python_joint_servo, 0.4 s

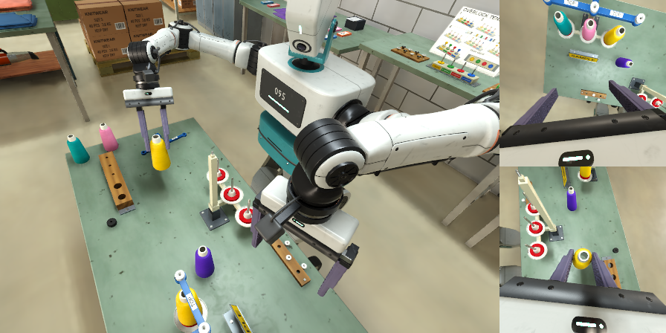R joints 99 52 -86 104 -72 71 -21, 485 -127 960, 15 47 -87, 96 -29 1, 44. L joints -14 132 20 95 -49 88 -143, 409 390 1048, 0 0 -100, 34 -94 0, 128. Torso joints 275. Base. Camera 610 525 1499, -42 -58 -70, -84 53 6
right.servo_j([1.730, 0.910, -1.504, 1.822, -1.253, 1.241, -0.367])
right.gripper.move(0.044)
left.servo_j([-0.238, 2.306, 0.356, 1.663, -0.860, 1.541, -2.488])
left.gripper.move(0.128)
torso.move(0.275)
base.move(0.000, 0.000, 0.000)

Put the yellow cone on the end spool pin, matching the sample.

right.servo_j([1.793, 0.914, -1.437, 2.047, -1.176, 1.278, -0.267])
right.gripper.move(0.034)
left.servo_j([-0.237, 2.306, 0.356, 1.664, -0.860, 1.541, -2.488])
